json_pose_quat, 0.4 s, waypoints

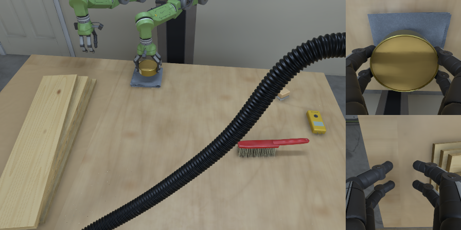R 551 -383 1013, 0 0 -100, 100 1 0, 31, tips 19 -23 147, 18 23 147, -18 23 146, -18 -23 147. L 586 -79 937, 0 1 -100, 0 -100 -1, 85, tips 19 52 147, 18 -49 147, -18 -50 147, -18 54 146. Camera 1725 173 1784, -69 -8 -72, -11 99 0
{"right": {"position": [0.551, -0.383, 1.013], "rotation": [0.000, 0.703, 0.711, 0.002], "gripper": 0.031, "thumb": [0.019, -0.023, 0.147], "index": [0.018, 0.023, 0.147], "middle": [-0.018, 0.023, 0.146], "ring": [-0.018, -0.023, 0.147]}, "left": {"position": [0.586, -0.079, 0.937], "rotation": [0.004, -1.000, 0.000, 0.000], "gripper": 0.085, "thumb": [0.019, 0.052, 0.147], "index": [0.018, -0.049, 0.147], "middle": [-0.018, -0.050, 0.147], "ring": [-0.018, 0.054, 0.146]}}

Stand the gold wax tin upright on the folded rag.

{"right": {"position": [0.551, -0.382, 1.013], "gripper": 0.030, "index": [0.018, 0.023, 0.146], "middle": [-0.018, 0.023, 0.147]}, "left": {"position": [0.586, -0.094, 0.921], "rotation": [0.000, -1.000, 0.000, -0.001], "gripper": 0.070, "thumb": [0.019, 0.029, 0.146], "index": [0.018, -0.014, 0.141], "middle": [-0.018, -0.015, 0.142], "ring": [-0.018, 0.016, 0.142]}}
